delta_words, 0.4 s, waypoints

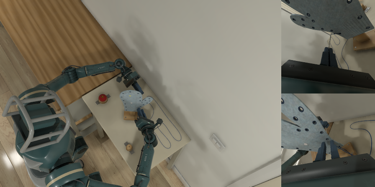R 48 1602 640, -26 30 92, 71 71 -3, 15. L 52 1601 752, 60 29 -75, -42 91 2, 2. Base. Camera 1754, 3 91 42, 100 -3 0

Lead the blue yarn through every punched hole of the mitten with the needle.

R away 1 L left 1 near 6 tipaway 0 close 2 B500500500
